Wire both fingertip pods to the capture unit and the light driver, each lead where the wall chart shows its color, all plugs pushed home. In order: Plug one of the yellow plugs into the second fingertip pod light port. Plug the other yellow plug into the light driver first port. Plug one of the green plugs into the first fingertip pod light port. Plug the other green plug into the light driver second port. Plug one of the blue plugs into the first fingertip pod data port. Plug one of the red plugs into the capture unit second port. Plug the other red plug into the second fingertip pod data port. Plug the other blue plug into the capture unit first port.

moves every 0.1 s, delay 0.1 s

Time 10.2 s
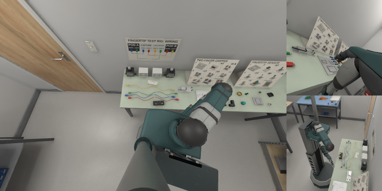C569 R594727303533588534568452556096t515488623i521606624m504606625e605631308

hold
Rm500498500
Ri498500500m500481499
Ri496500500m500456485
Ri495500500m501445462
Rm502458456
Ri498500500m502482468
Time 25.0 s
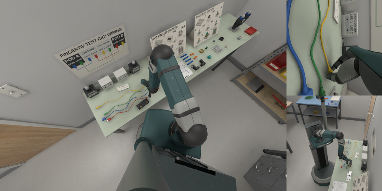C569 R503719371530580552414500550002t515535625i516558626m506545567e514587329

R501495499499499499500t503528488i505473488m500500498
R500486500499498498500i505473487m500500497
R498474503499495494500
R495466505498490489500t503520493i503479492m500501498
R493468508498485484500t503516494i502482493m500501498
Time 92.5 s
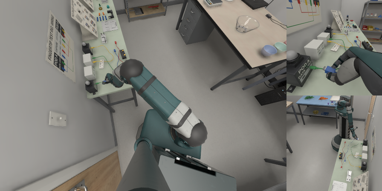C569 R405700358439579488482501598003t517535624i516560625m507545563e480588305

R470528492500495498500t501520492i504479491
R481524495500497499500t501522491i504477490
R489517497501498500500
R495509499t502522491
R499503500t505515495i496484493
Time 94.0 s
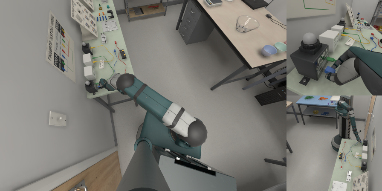C569 R392712354442580484475501597005t518533624i516561625m507545563e476602303

hold
hold
R499499500503497498500t498511497
R498498499505494497500
R497498499506493496500
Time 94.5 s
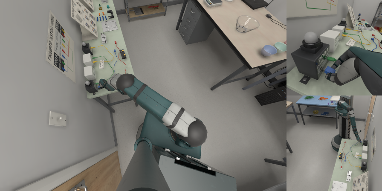C569 R392712353445582485471499596006t517533624i516562625m507545563e475602303

R496499500506494496500
R496499500504496498500
R495500499
R495500498500500501500
R496500497
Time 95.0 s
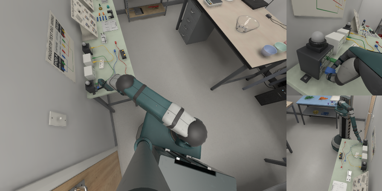C569 R390712353449585486465494593006t516533624i515562625m507545563e475603302

R496499497500500501500
R495499496500500501500t502513496i502486496
Rt503515495i503483495
Rt504518494i503480493
Rt504520492i504478491
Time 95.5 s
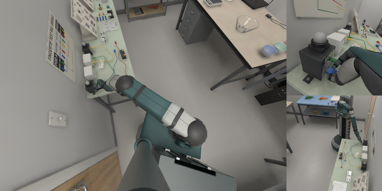C569 R388712352448584486465494593005t514534624i515562626m507545563e474604302

Rt504522491i504476490
Rt504523490i505475489
Rt503523491
R499499498t504528488i506470486
R498499497500500501500t503529487i506469485
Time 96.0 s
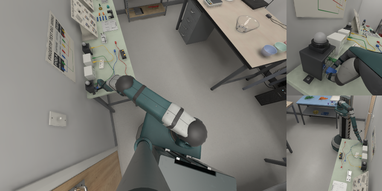C569 R388712352448584486465494593004t516534624i515562625m507545563e474604302

R496498496
R495498495500500501500
R494499495t504529487
R493501496
R493501496
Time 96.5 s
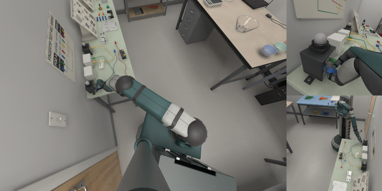C569 R387712352447583485465494594004t513535623i515562625m507545563e474604301

R493499496500499501500
R493498496
R493498495
R494499494t509528488
R494500494
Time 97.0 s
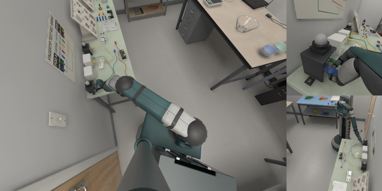C569 R387712352446583485465494594003t511536623i515563625m507545563e474604301

Rt507528487
hold
hold
R495500495
R495500494
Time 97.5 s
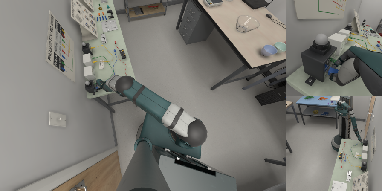C569 R387712352446583485465494594002t510537622i515564626m507545563e474604301

R496500492500499501500
R495501492
R493502493
R492502494
R492500495
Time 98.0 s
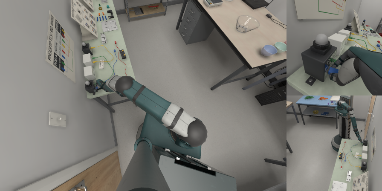C569 R386712351446583485465494594002t509538622i515565626m507545563e473605301

R493499495
R493498494500499501500
R493499493
R493500493
hold
R494501493
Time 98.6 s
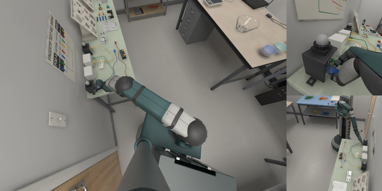C569 R386712351445582485466494594001t508539621i515565626m507545563e473604300

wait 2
R496500492
R498500491
R497501491
R495502493
R494501494
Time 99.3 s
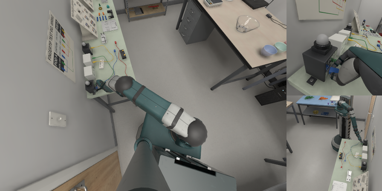C569 R386712351445582485466494594001t509540621i515567626m507545563e473604300

R493499495
R493498494
R494498492
R494499492500499501500
R494501492
